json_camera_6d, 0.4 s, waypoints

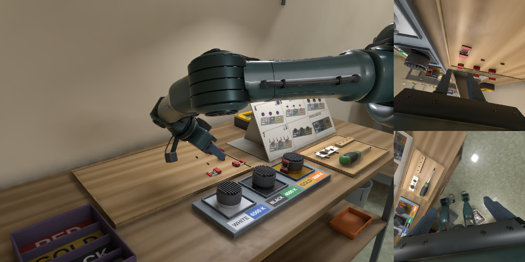R 712 -171 831, -2 93 37, 100 5 -7, 110. L 54 60 864, 61 50 61, -54 -30 79, 35. Base. Camera 447, 1 -93 -37
{"right": {"position": [0.712, -0.171, 0.831], "rotation": [0.085, -0.365, 0.927, 0.996, 0.046, -0.073], "gripper": 0.110}, "left": {"position": [0.054, 0.060, 0.864], "rotation": [-0.580, 0.810, -0.085, -0.536, -0.301, 0.788], "gripper": 0.035}, "base": [0.000, 0.000, 0.000]}

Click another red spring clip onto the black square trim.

{"right": {"position": [0.712, -0.171, 0.831], "rotation": [0.084, -0.365, 0.927, 0.996, 0.045, -0.073], "gripper": 0.110}, "left": {"position": [0.053, 0.110, 0.883], "rotation": [-0.518, 0.855, -0.001, -0.530, -0.320, 0.786], "gripper": 0.035}, "base": [0.000, 0.000, 0.000]}
